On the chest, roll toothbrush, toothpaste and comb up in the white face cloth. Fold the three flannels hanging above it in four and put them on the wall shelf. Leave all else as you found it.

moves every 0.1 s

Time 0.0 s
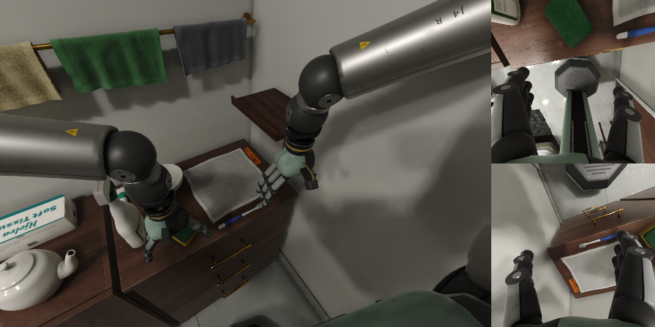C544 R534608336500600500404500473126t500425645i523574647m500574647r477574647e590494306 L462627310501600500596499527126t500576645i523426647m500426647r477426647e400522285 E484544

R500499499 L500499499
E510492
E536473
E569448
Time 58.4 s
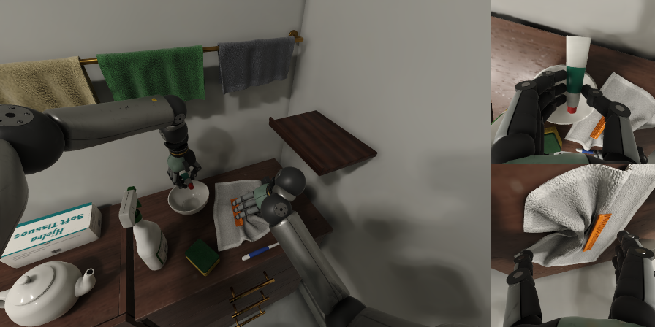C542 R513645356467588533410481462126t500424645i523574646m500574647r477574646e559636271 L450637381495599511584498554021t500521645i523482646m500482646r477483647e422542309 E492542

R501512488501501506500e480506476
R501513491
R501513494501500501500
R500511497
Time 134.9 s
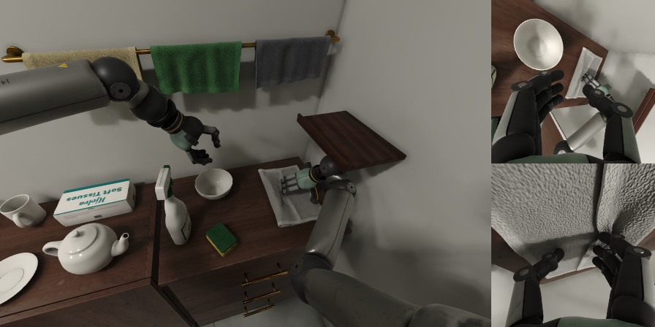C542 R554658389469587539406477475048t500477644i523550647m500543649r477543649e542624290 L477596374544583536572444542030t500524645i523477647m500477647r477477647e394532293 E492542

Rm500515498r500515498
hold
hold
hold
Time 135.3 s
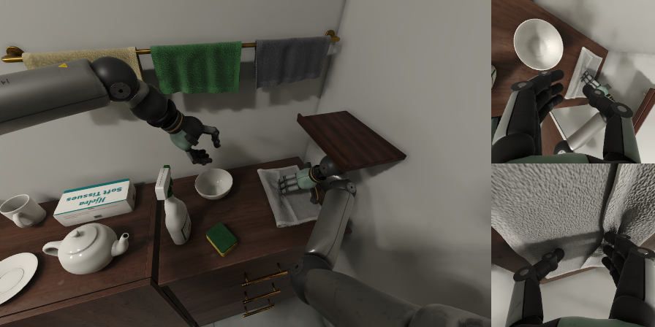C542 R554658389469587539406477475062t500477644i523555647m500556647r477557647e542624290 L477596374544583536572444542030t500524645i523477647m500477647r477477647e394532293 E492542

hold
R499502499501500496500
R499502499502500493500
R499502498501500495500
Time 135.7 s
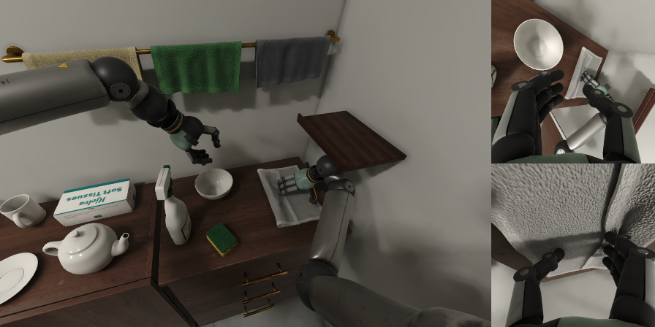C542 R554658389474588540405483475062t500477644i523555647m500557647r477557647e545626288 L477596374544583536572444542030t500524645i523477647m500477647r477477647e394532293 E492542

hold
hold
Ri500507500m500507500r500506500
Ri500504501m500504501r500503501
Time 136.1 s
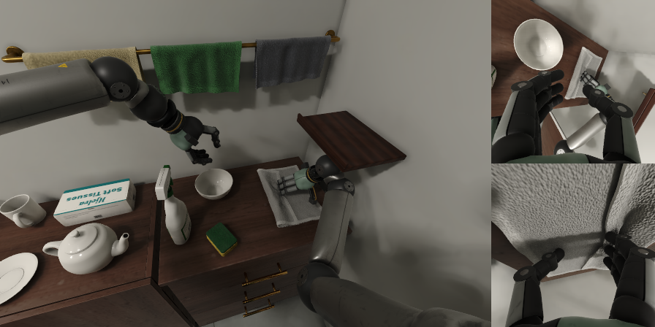C542 R554658390475588540405484475065t500477644i523558647m500559647r477560647e546627287 L477596374544583536572444542030t500524645i523477647m500477647r477477647e394532293 E492542

Rm500504501r500503501
Ri500504501m500505501r500503501
Ri500505500r500504500
Ri500506500m500507499r500505500
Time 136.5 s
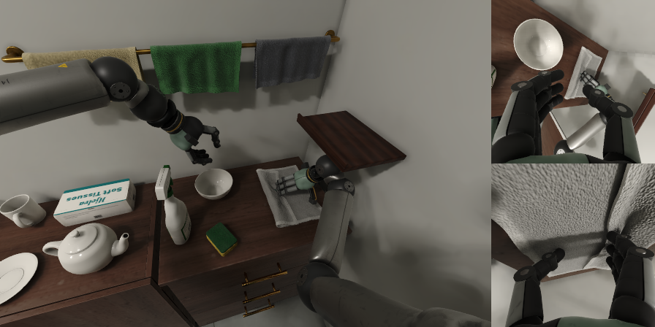C542 R554658390475588540405484475067t500478644i523559648m500562649r477564648e545627287 L477596374544583536572444542030t500524645i523477647m500477647r477477647e394532293 E492542

Ri500507500m500509499r500505500
Rm500509498r500505499
Ri500507499m500509498r500506499
Ri500508499m500509498r500506499
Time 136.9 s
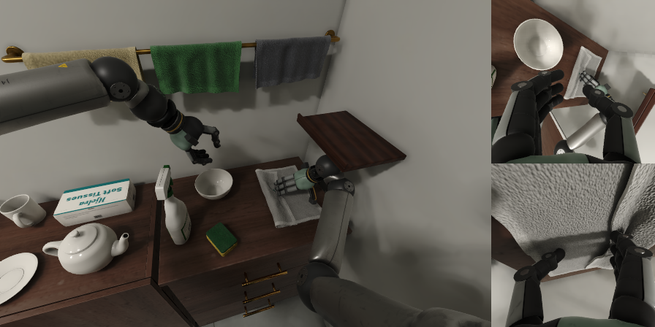C542 R553658390475588540405484475073t500478644i523564648m500568648r477570647e545627287 L477596374544583536572444542030t500524645i523477647m500477647r477477647e394532293 E492542

Ri500508498m500508498r500505499
Ri500508498r500503499
Ri500508498
hold
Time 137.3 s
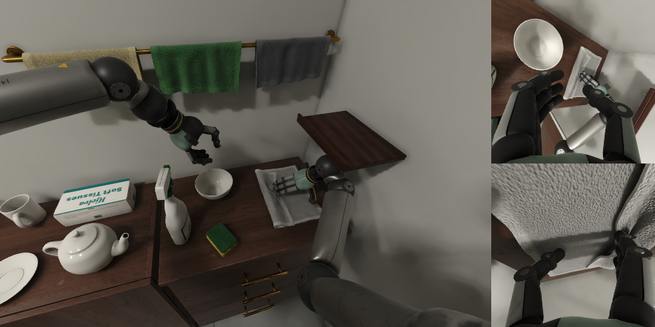C542 R553658389475588540405484475080t500478644i523571648m500576646r477576646e546627287 L477596374544583536572444542030t500524645i523477647m500477647r477477647e394532293 E492542

hold
hold
R500498498502501499500t500478501i500501499m500496500r500496501
R499495498505501498500i500498499m500493501r500493501
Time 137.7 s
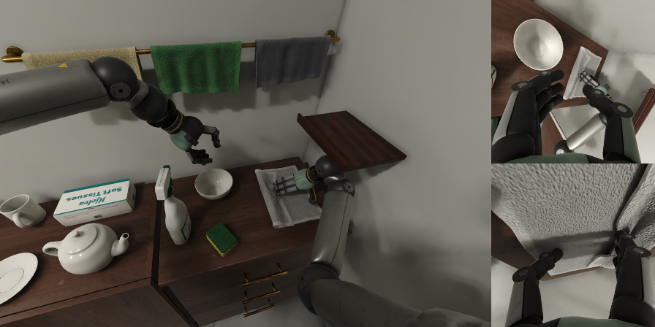C542 R554658389476587542404486475086t500470645i523570648m500574646r477574646e546627286 L477596374544583536572444542030t500524645i523477647m500477647r477477647e394532293 E492542

R499492498506500496500t500480501i500494499m500490501r500490501
R499490498506500494500i500492499m500490500r500489500
R498490498506500492500t500493500i500491499m500489500r500489500
R497492497506500491500i500490499m500490499r500490499
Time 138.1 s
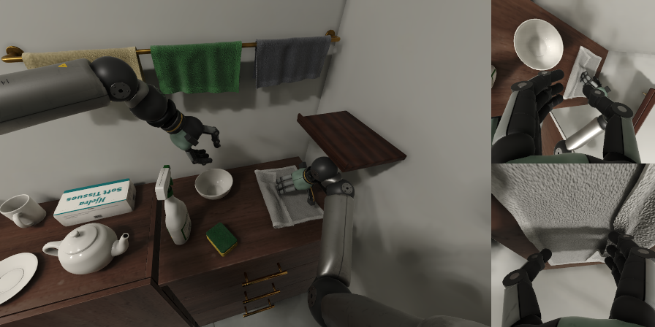C542 R553654389485585550403498474087t500455645i523560647m500560647r477560647e552632280 L477596374544583536572444542030t500524645i523477647m500477647r477477647e394532293 E492542

R496493497505500491500t500497500i500490500m500490500r500490500
R496493497504500491500i500489500m500490500r500489500
R496493497504500490500t500500499i500489500m500489500r500489500
R496493498504500490500t500502499i500495500m500490500r500495500
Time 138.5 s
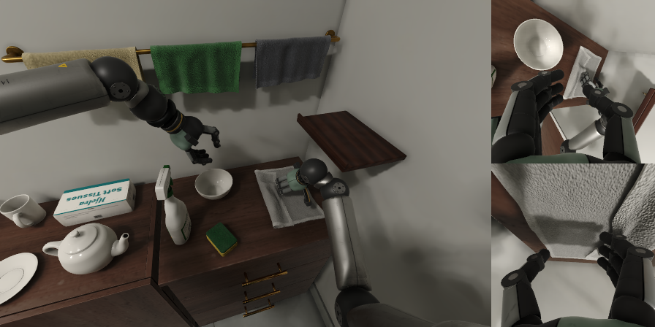C542 R551652388496584555404512475079t500453645i523549647m500549647r477548647e566634276 L477596374544583536572444542030t500524645i523477647m500477647r477477647e394532293 E492542

R496493498503500490500i500495500m500496500r500495500
R497493498502500490500t500498500m500497500
R497493499500501490500t500499500i500497500
R497493499499501489500t500502500
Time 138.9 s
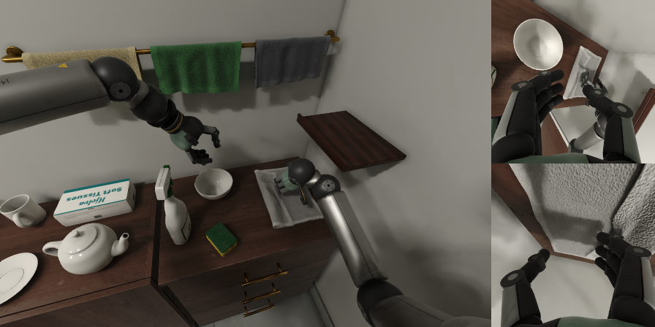C542 R550649388512582557408530476073t500453645i523544647m500544647r477544647e579631279 L477596374544583536572444542030t500524645i523477647m500477647r477477647e394532293 E492542

R497493499499501489500t500510500i500494500m500494500r500494500
R496492498498502491500t500501500i500499500m500499500r500499500
R494489497495502494500t500503500i500499500m500499500r500499500
R491487497493502496500t500498500i500502500m500502500r500502500
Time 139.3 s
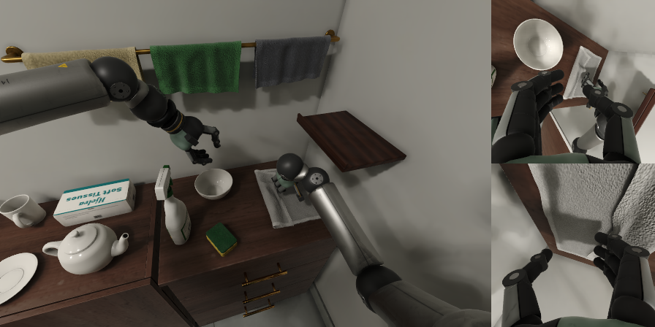C542 R548645387523582552411540476066t500457645i523541647m500541647r477541647e580627286 L477596374543583536572444542030t500524645i523477647m500477647r477477647e394532293 E492542

R489488497493503497500
R488489496494503498500
R487492495494503498500
R487494495493503498500
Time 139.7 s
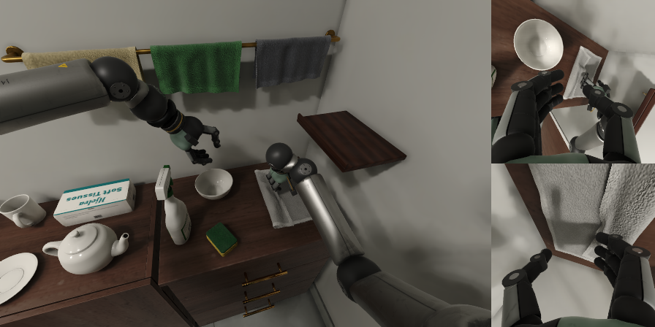C542 R543641385528586542412541476068t500456645i523543647m500542647r477542647e570626290 L477596374544583536572444542030t500524645i523477647m500477647r477477647e394532293 E492542

R486496495493503499500
R486498495494503501500
R486500495494502502500
R487501495494502503500
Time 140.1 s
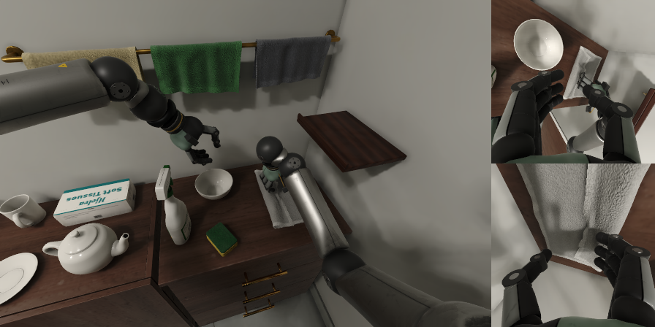C542 R537641383528590532410537476069t500456645i523543647m500542647r477543647e562624294 L477596374544583536572444542030t500524645i523477647m500477647r477477647e394532293 E492542

R487502495495502503500
R487503495495502502500
R489505495496502502500
R490508496497501502500
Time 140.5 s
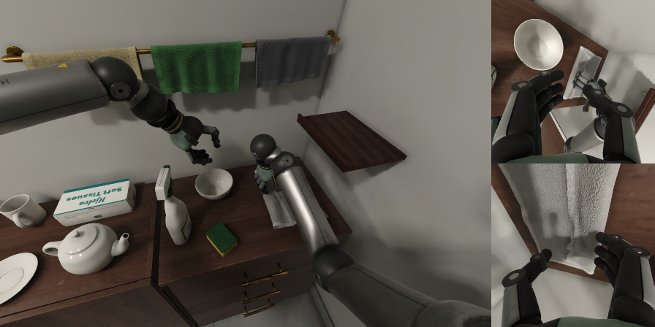C542 R531643382526593525408532476069t500456645i523543647m500542647r477543647e556623295 L477596374544583536572444542030t500524645i523477647m500477647r477477647e395532293 E492542

R493508496497501501500
R495506497
hold
hold
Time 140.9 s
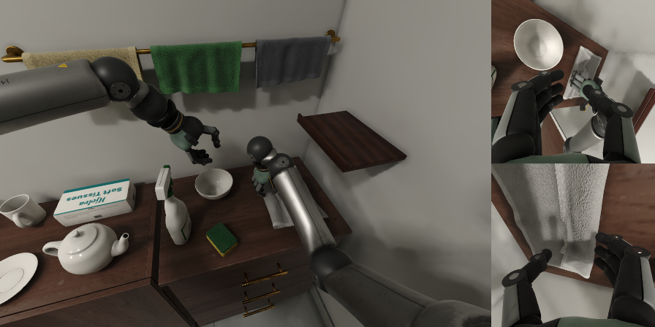C542 R529646381526594523408531476069t500456645i523543647m500542647r477543647e554623295 L477596374544583536572444542030t500524645i523477647m500477647r477477647e395532293 E492542

hold
R501500499 L501498499
Re500495501 L501494499e502496502
Re501490500 L501489499e502491501
R500500499e503487499 L500486498e501487501
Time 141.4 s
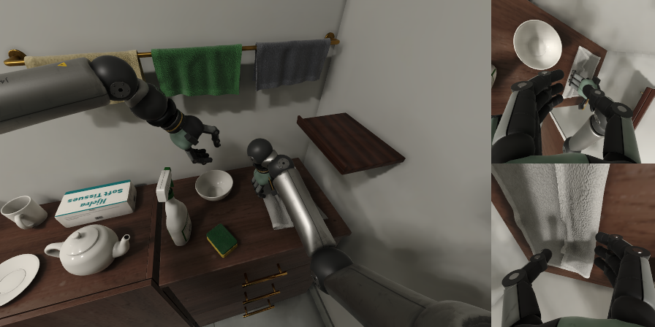C542 R529648381526594523408531476069t500456645i523543647m500542647r477543647e554624294 L477596374544583536572444542030t500524645i523477647m500477647r477477647e395532293 E492542

Re505485499 L500484498e501485502
Re506483499 L501483499e502484502
R501499499e505484500 L501484499e502485502
Re504486500 L501485499e502487502
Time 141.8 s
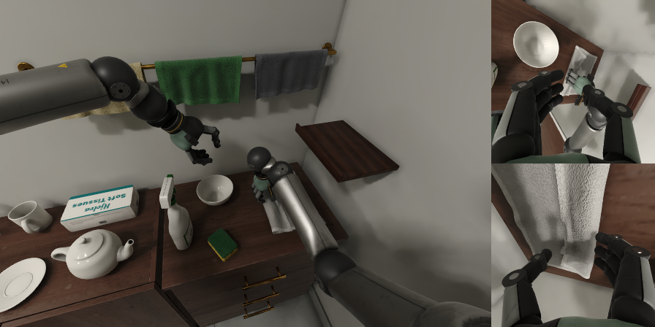C542 R529656381526594523408531476069t500456645i523543647m500542647r477543647e557625293 L477596374544583536572444542030t500524645i523477647m500477647r477477647e395532293 E492542

R500498499e503489501 L500488499e502490502
R500498499e502493501 L500493499e501495501
hold
hold
R499501498
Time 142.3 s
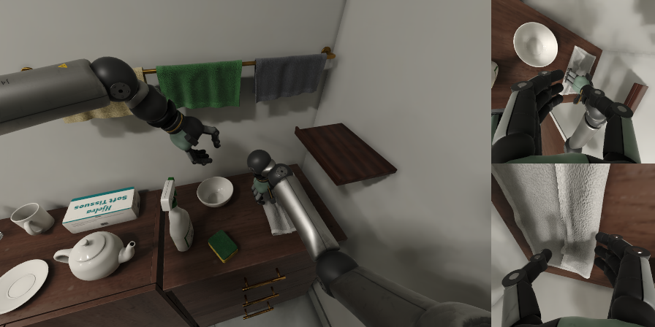C542 R529658381526594523408531476069t500456645i523543647m500542647r477543647e558625293 L477596374544583536572444542030t500524645i523477647m500477647r477477647e394532293 E492542

R497503498499500500500
R496505498
R495506498499500501500
R496509498
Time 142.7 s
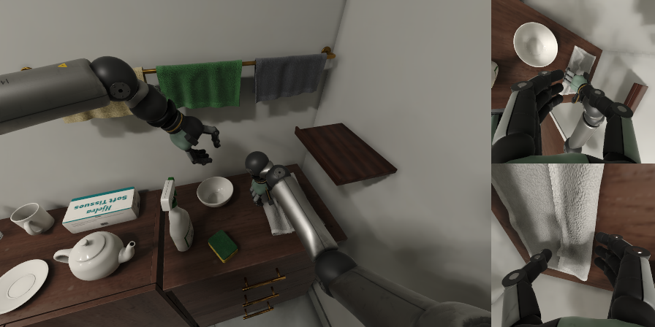C542 R527661380526594522408531476069t500456645i523543647m500542647r477543647e557624293 L477596374544583536572444542030t500524645i523477647m500477647r477477647e395532293 E492542

R498511498499500500500
R500510499
R500509499499500500500
R500507499499500500500
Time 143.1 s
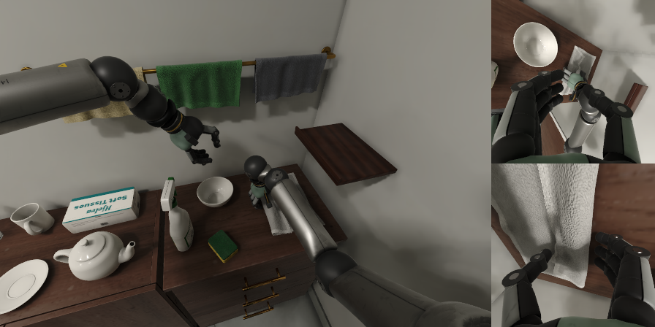C542 R527666380526594520408530475069t500456645i523543647m500542647r477543647e557624293 L477596374544583536572444542030t500524645i523477647m500477647r477477647e394532293 E492542

R500505499499501500500
hold
R500499499500500500500
hold
hold
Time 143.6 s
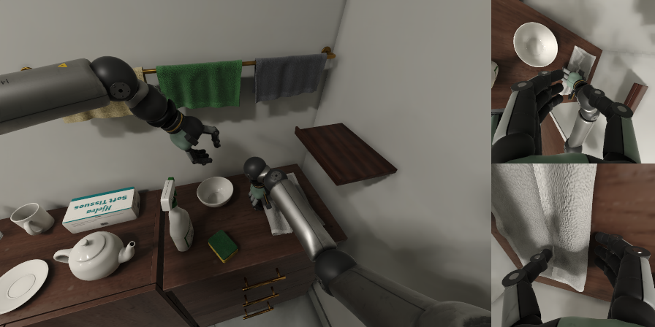C542 R527667380526595519408530476069t500456645i523543647m500542647r477543647e557624293 L477596374544583536572444542030t500524645i523477647m500477647r477477647e395532293 E492542

R501501499499500505500t500502500i500498500m500498500r500498500
R501503499498500509500t500505500i500495500m500495500r500495500
R501503499
R500501499500500502500t500505500i500495500m500495500r500495500
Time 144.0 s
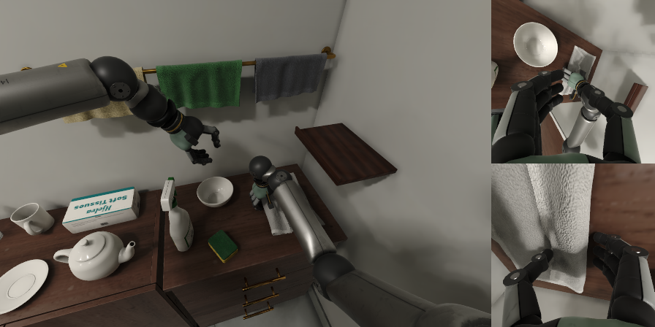C542 R526668380518597517406522475062t500459645i523539647m500539647r477539647e556625291 L477596374544583536572444542030t500524645i523477647m500477647r477477647e394532293 E492542

Rt500505500i500495500m500495500r500495500
Rt500505500i500495500m500495500r500495500
Rt500505500i500495500m500495500r500495500
R501500499t500505500i500495500m500495500r500495500
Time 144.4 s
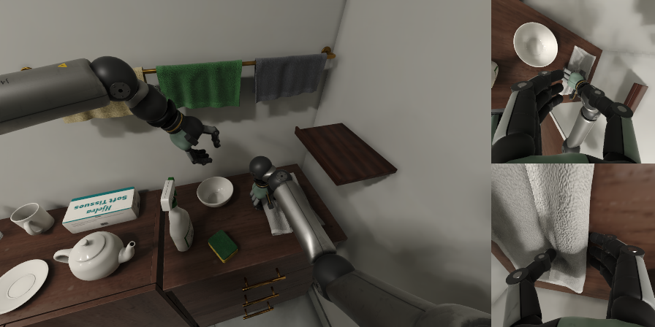C542 R526669380518597517406522475052t500464645i523534647m500534647r477534647e556625291 L477596374544583536572444542030t500524645i523477647m500477647r477477647e395532293 E492542

Rt500505500i500495500m500495500r500495500
R500500499t500505500i500495500m500494500r500495500
R500500499t500505500i500495500m500494500r500495500
R500500499t500505500i500495500m500494500r500495500
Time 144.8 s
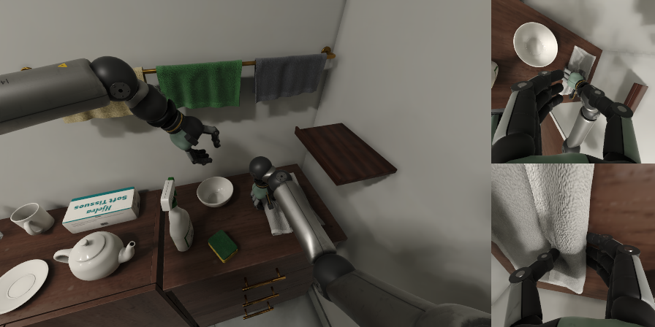C542 R526669380518597517406522475040t500469645i523528647m500527647r477528647e556625291 L477596374544583536572444542030t500524645i523477647m500477647r477477647e394532293 E492542

Rt500506500i500495500m500494500r500495500
Rt500506500i500495500m500494500r500495500
Ri500494500m500494500r500495500
Rt500502499m500498499r500495500
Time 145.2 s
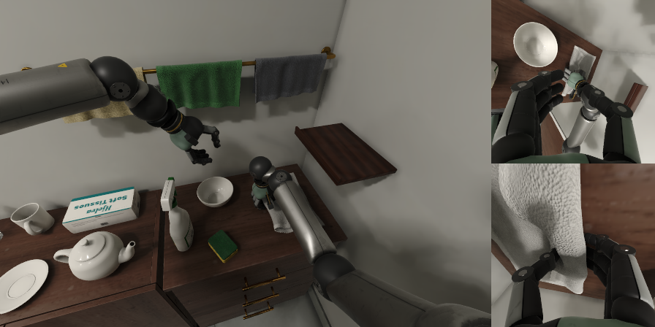C542 R526669380518597518406522475031t500473646i523523647m500521647r477522647e556625291 L477596374544583536572444542030t500524645i523477647m500477647r477477647e395532293 E492542

Ri500494500r500495500
Ri500494500r500495500
Ri500494500r500495500
Ri500494500r500494500
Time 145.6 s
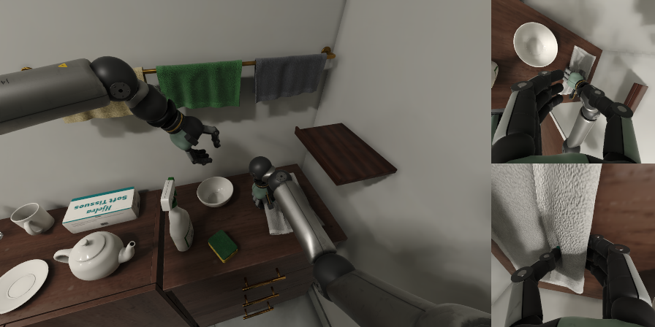C542 R526669380518597518406522475032t500472645i523517647m500522646r477517647e556625291 L477596374544583536572444542030t500524645i523477647m500477647r477477647e395532293 E492542

Ri500494499r500494499
Ri500493499r500494499
Rt500500501i500493499r500494499
Rr500495500
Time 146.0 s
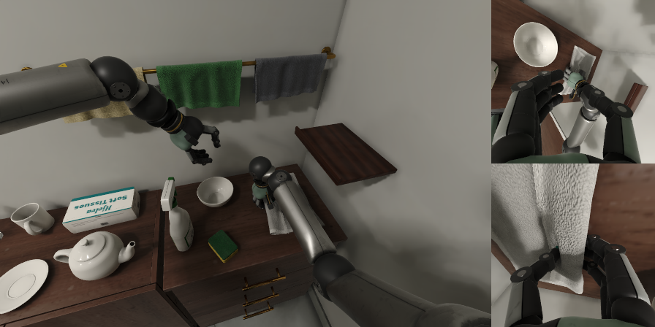C542 R526669380518597518406522475033t500471645i523512647m500522646r477512647e556625292 L477596374544583536572444542030t500524645i523477647m500477647r477477647e395532293 E492542

Rt500501500i500493499r500495500
Ri500493499r500495500
Rt500502499i500493499r500494499
Rt500502499i500492499r500493499
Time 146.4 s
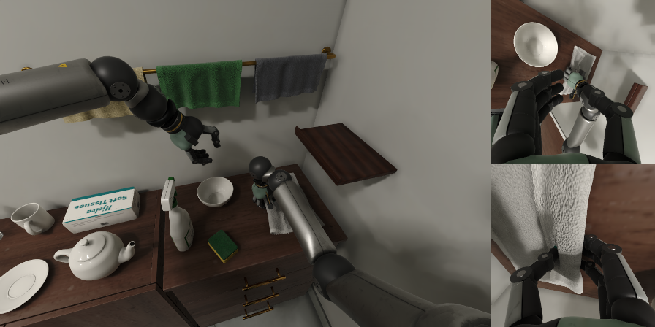C542 R526669380518597518406522475035t500469646i523509648m500522646r477508647e556625292 L477596374544583536572444542030t500524645i523477647m500477647r477477647e395532293 E492542

Rt500502499i500492498r500493499
Rt500501499i500492498r500493499
Rt500504499i500496498m500499500r500498499
Rt500507499i500496498m500497500r500498498
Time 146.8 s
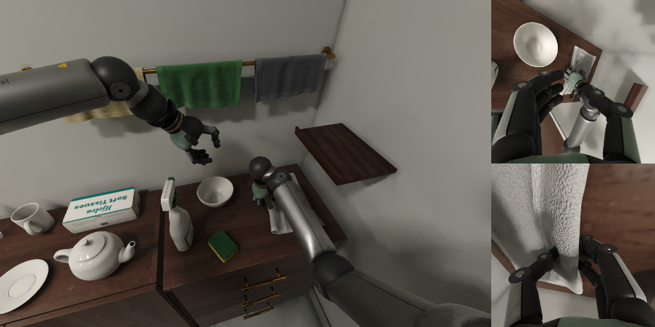C542 R526669380518597518406522475036t500468645i523504647m500522646r477503647e556625292 L477596374544583536572444542030t500524645i523477647m500477647r477477647e395532293 E492542

Rt500508498m500497499r500498498
hold
Rt500506499i500497499m500498500r500498499
Rm500499500
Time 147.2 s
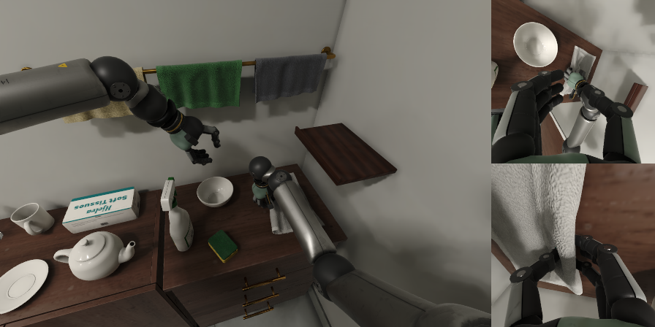C542 R526669380518597518406522475028t500473644i523503646m500519646r477503646e556625292 L477596374544583536572444542030t500524645i523477647m500477647r477477647e395532293 E492542

hold
Ri500497499m500499500
Rr500497499
Rt500505499
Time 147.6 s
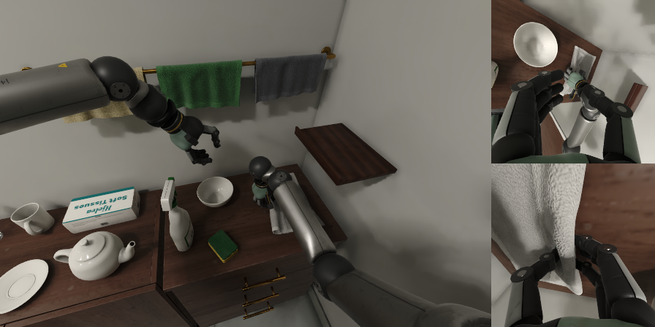C542 R526669380518597518406522475027t500473644i523502646m500518646r477503646e556625292 L477596374544583536572444542030t500524645i523477647m500477647r477477647e395532293 E492542

Re503500499
Ri500497499m500499500
Re504501500
Ri500496499
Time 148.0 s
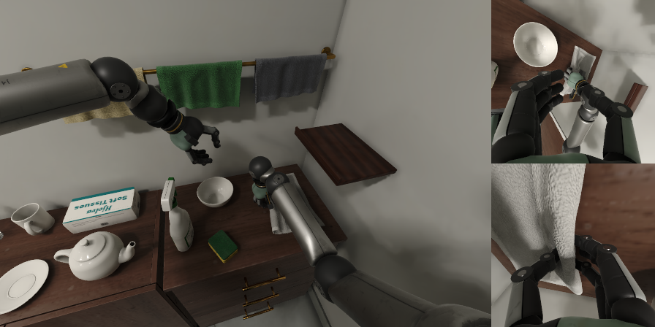C542 R526669380518597517406522475025t500474644i523502646m500517646r477502646e557626291 L477596374544583536572444542030t500524645i523477647m500477647r477477647e395532293 E492542

R502501499r500497499
hold
hold
Re503496505
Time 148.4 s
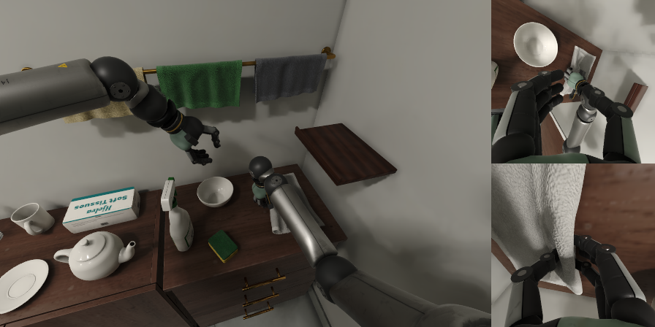C542 R526669380518597518406522475025t500474644i523501647m500517646r477502646e557626291 L477596374544583536572444542030t500524645i523477647m500477647r477477647e395532293 E492542

hold
Rt500505499e500494508
R502501499500500499500
Re496495508
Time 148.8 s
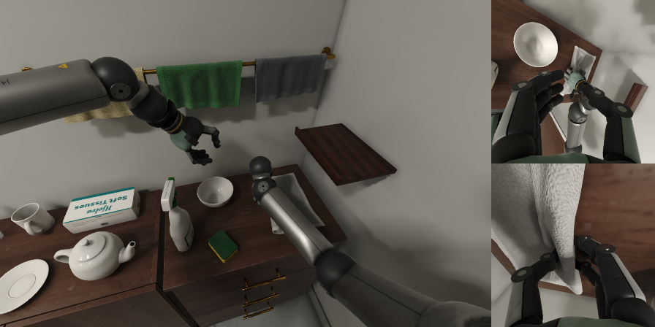C542 R526669380518597517406522475025t500474644i523501647m500517646r477502646e558624293 L477596374544583536572444542030t500524645i523477647m500477647r477477647e395532293 E492542

R501500498
R498500497
R494499496500500501500
R489498495
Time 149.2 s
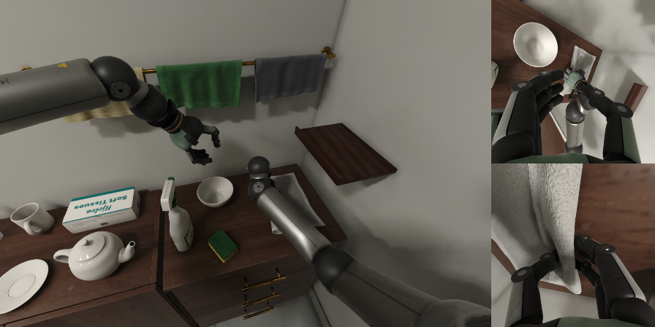C542 R524668380518597517406522475025t500474644i523501646m500517646r477502646e557624294 L477596374544583536572444542030t500524645i523477647m500477647r477477647e394531293 E492542

R487497495499500502500m500499500r500497499
R487496496499500503500
R486495496499500504500
R486494495499500504500
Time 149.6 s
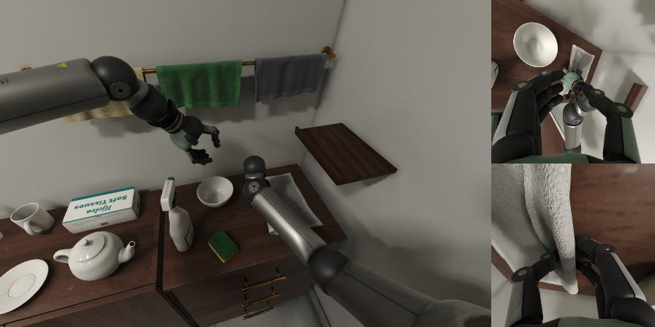C542 R518667378514598516405518474024t500474644i523501647m500516646r477502646e554623294 L477596374544583536572444542030t500524645i523477647m500477647r477477647e395531293 E492542

R486494495499500505500t500505499r500496499
R487494495499500507500
R489494496498500508500
R494494497497500509500i500496498
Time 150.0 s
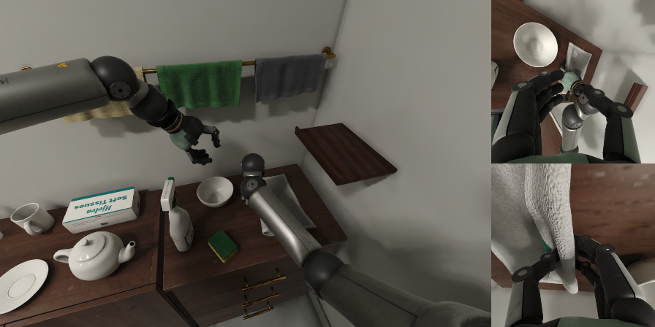C542 R512665376504599513404508474024t500474644i523501647m500516646r477502647e550624292 L477596374544583536572444542030t500524645i523477647m500477647r477477647e395531293 E492542

R498494498497500510500
R501494499498500511500e487499497
R502495499498500511500
R502496499497500511500
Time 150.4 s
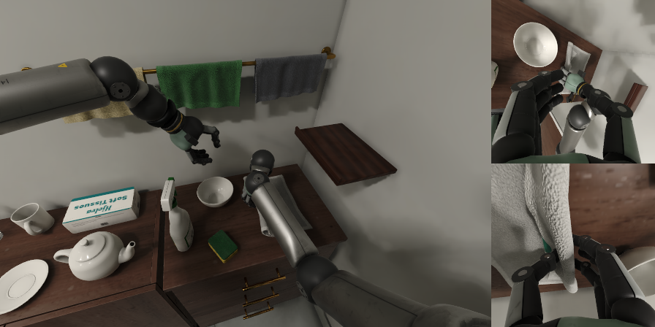C542 R511663376488599510404491474024t500474644i523501646m500516646r477502647e545625290 L477596374544583536572444542030t500524645i523477647m500477647r477477647e395532293 E492542

R502497499497500510500
R501497499497500510500
R502498499497500511500
R503498500497500511500
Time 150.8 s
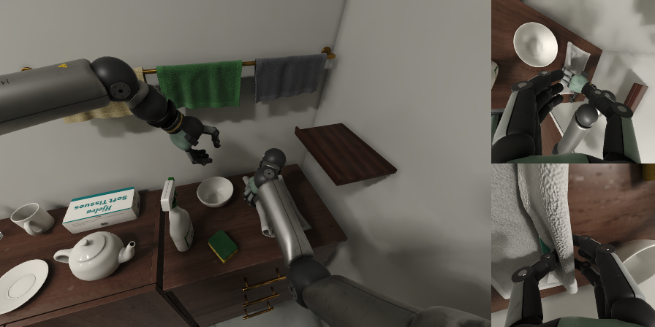C542 R512662376472596505407474475024t500474644i523501646m500516646r477502647e540624288 L477596374544583536572444542030t500524645i523477647m500477647r477477647e395532293 E492542

R503499500497500511500
R503500500497500510500
R503500499497500510500e492492508
R503499499498500511500
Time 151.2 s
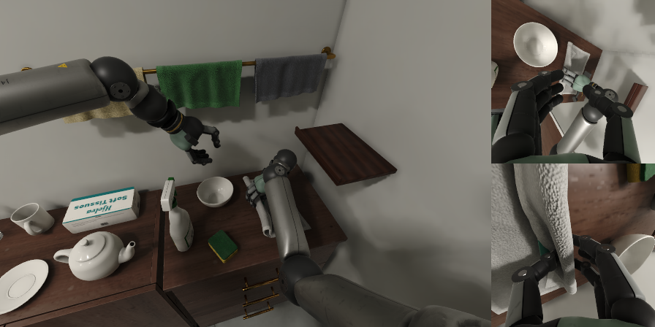C542 R512662376457590500412458477024t500474644i523501646m500516646r477502647e535622290 L477596374544583536572444542030t500524645i523477647m500477647r477477647e395532293 E492542

R504499500498501511500e496489512
R504500499497500511500e498488514
R505500500497500510500
R504500500497500510500
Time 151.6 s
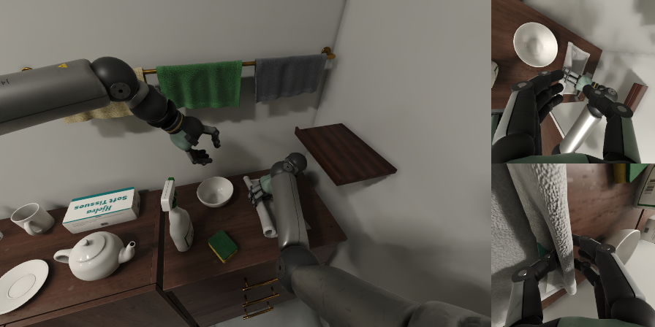C542 R513663377442581497421443479023t500475644i523501646m500516646r477502647e533618293 L477596374544583536572444542030t500524645i523477647m500477647r477477647e395532293 E492542

R504499500497500511500
R503500499497500511500
R503500500497500511500
R504501500497500510500
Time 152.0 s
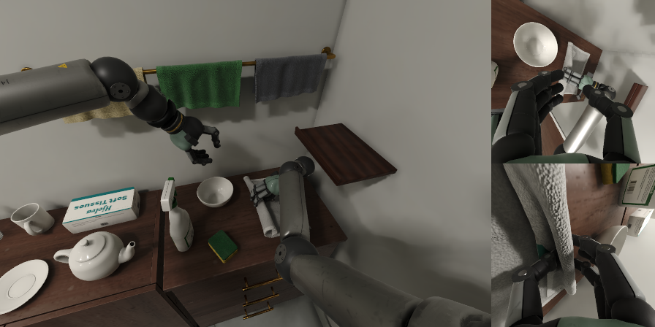C542 R514663377429570494432429482023t500475644i523501646m500516646r477502647e533614298 L477596374544583536572444542030t500524645i523477647m500477647r477477647e394532293 E492542

R504501500498500509500
R504500499498500508500
R503500499499500506500
Rm500499500
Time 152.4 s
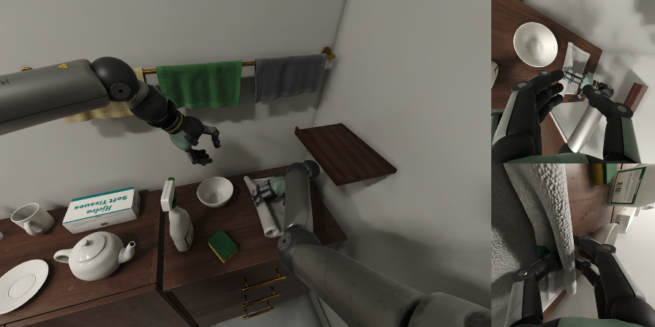C542 R516663377421561492441421484023t500475644i523501647m500516646r477503647e535612301 L477596374544583536572444542030t500524645i523477647m500477647r477477647e394532293 E492542

hold
hold
R502499499
R504498499r500495498
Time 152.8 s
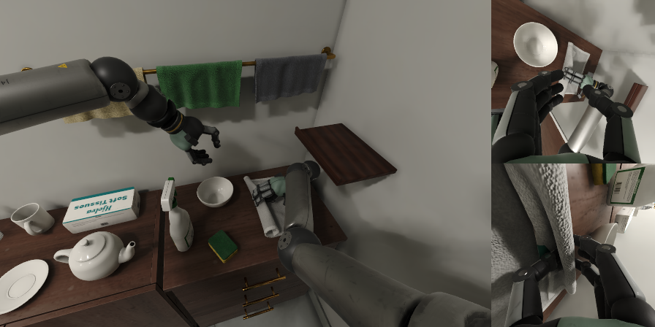C542 R516663378421561492441421484022t500475644i523501647m500515646r477503647e535612301 L477596374544583536572444542030t500524645i523477647m500477647r477477647e395532293 E492542

R506498500
R508499501
R509498501t500505499
R509499501
